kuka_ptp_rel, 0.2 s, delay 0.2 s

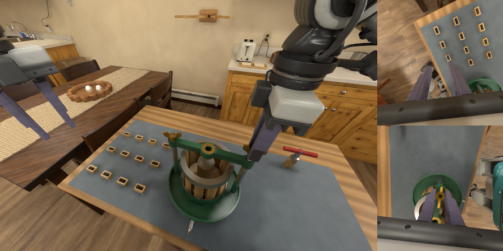R joints 123 41 -95 117 -60 94 4, 349 -145 282, 0 0 -100, -95 31 0, 21. L joints 120 66 -89 107 112 -113 -77, 380 330 313, 0 0 -100, 84 -55 0, 42. Torso joints 370. Base. Head 2 41. Camera 154 2 527, 75 2 -66, 3 -100 0

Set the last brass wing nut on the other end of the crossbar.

R: PTP_REL {A1 -0.42, A2 -0.01, A3 -0.21, A4 0.39, A5 -0.50, A6 -0.44, A7 0.23}
R: GRIP(0.0)
